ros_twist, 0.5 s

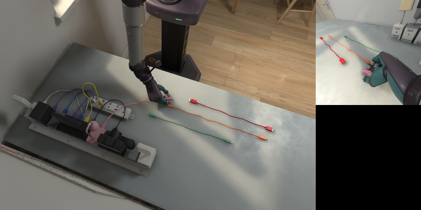R 481 163 795, -27 60 -75, 91 41 0, 12, tips 15 28 124, 15 66 125, 7 44 74, -10 40 66, -21 39 59. Base. Camera 969 316 1797, -39 -17 -90, -37 93 -1

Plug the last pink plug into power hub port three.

twist: {linear: {x: -0.002, y: -0.001, z: -0.001}, angular: {x: 0.00, y: 0.00, z: 0.00}}
gripper: {position: 0.000}
thumb: {thumb_x: 0.002, thumb_y: 0.036, thumb_z: -0.010}
index: {index_x: 0.005, index_y: -0.034, index_z: -0.010}
middle: {middle_x: 0.000, middle_y: 0.000, middle_z: -0.005}
ring: {ring_x: 0.000, ring_y: 0.000, ring_z: -0.006}
little: {little_x: 0.001, little_y: 0.000, little_z: -0.004}
cmd_vel: {linear: {x: 0.000, y: 0.000}, angular: {z: 0.000}}
